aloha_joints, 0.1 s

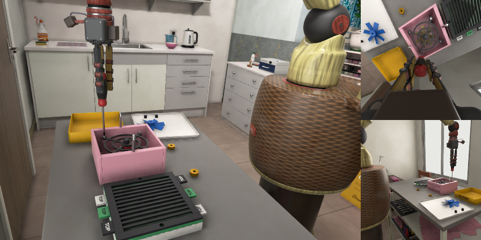R joints -10 31 25 70 1 53 -166, 707 126 238, 0 1 -100, 7 100 1, 29. Torso joints 366. Camera 510 848 434, -4 -93 -37, -100 2 7
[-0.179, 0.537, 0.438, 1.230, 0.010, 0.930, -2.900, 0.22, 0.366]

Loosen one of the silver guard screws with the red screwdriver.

[-0.181, 0.537, 0.439, 1.231, 0.001, 0.927, -2.915, 0.16, 0.366]
